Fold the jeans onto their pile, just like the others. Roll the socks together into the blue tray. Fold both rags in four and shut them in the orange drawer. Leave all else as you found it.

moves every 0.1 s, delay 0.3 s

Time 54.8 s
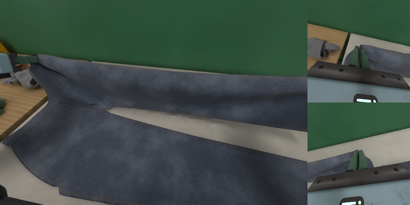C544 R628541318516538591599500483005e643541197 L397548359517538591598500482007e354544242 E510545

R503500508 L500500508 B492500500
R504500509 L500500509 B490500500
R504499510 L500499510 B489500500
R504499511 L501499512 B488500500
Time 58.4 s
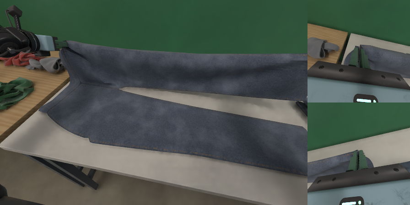C544 R634542355516538591599500483005e641532229 L404549396517538591598500482007e366533275 E510545

hold
hold
R501500497 L498499498
R499503487 L496500488
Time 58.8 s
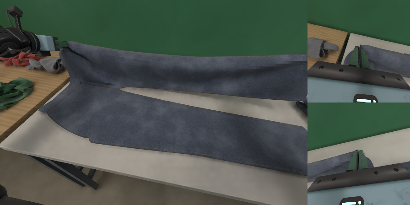C544 R634542355515538591599501484005e641532229 L404549396517538591598499481007e366533275 E510545

R497506476501501499500 L494501477501499500500
R496508469502501499500 L493503472502499500500
R496509469 L493505473
R496511471501500500500 L493507474502500500500
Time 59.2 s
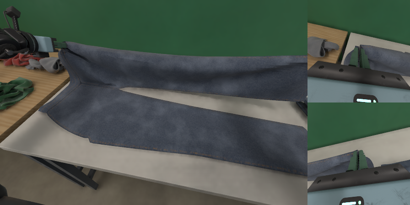C544 R633543350515538591599500483005e642533225 L403550391517538591598500482007e363534271 E510545

R496512472501500500500 L493508475
R496513471502501499500 L493508476501499500500
R496513472 L494509477501499500500
R496515473 L495511478
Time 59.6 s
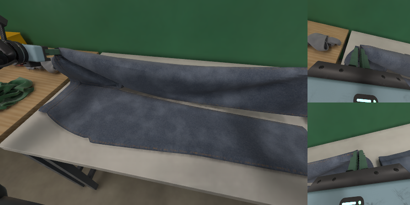C544 R631548338515536592599500483005e644538213 L401553380517535592598500482007e358538260 E510545

R496516473 L495513478
R496518473 L495515479
R496519474 L495517479
R496520475 L496519480
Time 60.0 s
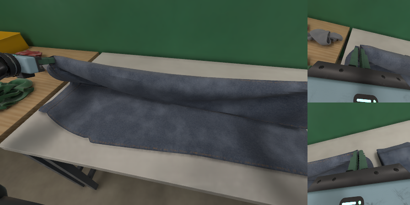C544 R629554326516534593598500483005e644541202 L399557371517535592598500482007e355541251 E510545

R496521475e494508474 L496521481
R496523475e493509474 L496522482
R497522477500500500500e493507477 L496522484
R498513486e496503485 L498514490501500499500
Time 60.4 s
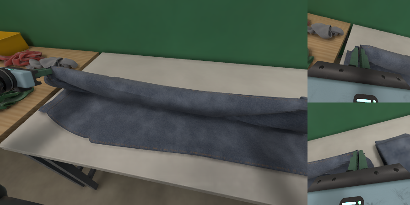C544 R627563316517534593598500482005e642543191 L398565362517535592598500482007e354544243 E510545

R500506495
hold
hold
hold
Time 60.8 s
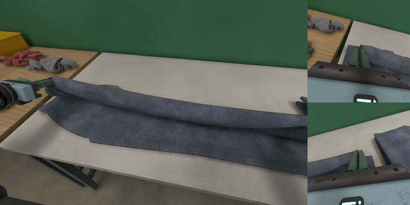C544 R626569310516534593599500483005e640545185 L397571358517534593598500482007e353545239 E510545

hold
hold
hold
hold
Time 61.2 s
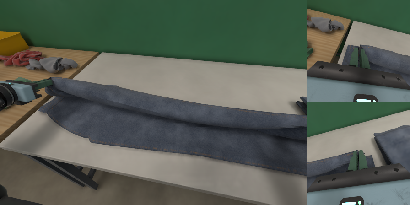C544 R626569310516534593599500483005e640545185 L397571358517534593598500482007e353545239 E510545

hold
hold
hold
hold
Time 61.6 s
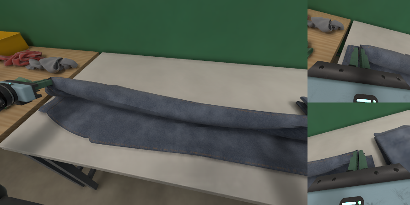C544 R626569310516534593599500483005e640545185 L397571358517534592598500482007e353545239 E510545

R499507490499500500500 L497506494499499500500
R498514480 L496512487498499501500e500507487
R497517475498501500500 L495515484
R497518475498501500500 L496515484498500500500
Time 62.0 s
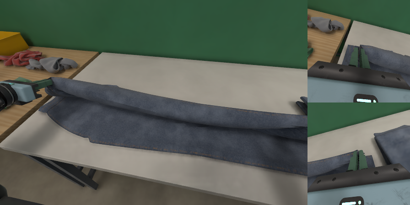C544 R625570308516535592599500483005e640546183 L397572357517534592598500482007e353545238 E510545

R498519476498500500500 L496517484
R498518476498500500500e487510475 L496516484498500500500
R498518476498501500500e485517475 L496516484498500501500
R497518476498501500500e483519474 L495516484498499501500
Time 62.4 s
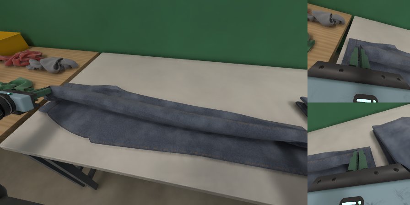C544 R624578298516537592599500483005e636547174 L395579351517537591598500482007e353548232 E510545

R497518476498500500500e481516474 L495516484498499500500
R498517477498500501500e480515476 L496515485498499500500
R500511485 L497509490
hold
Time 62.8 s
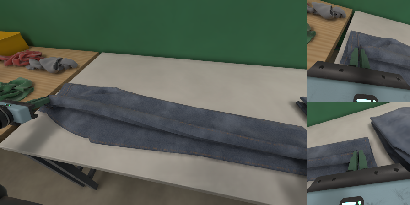C544 R622585289516539591598500483005e629554163 L394586344517540590598500482007e353550226 E510545

L498501500
R501501500
R501501499
hold
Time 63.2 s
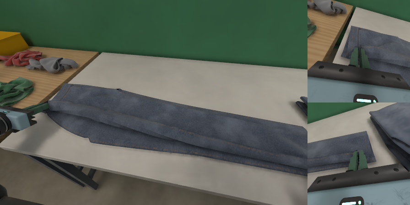C544 R622588285515540590599501483005e626556159 L394588342516540590598500482007e354550223 E510545

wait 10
L498503497497500501500
L499506495495500501500
L499505496496499501500
hold
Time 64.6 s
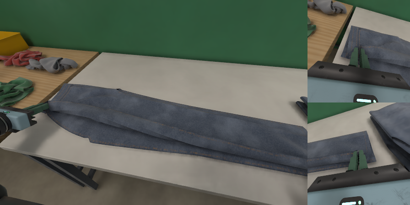C544 R622588285515540590599501483005e626556159 L394588342517541590598500482007e354549224 E510545

hold
hold
hold
hold
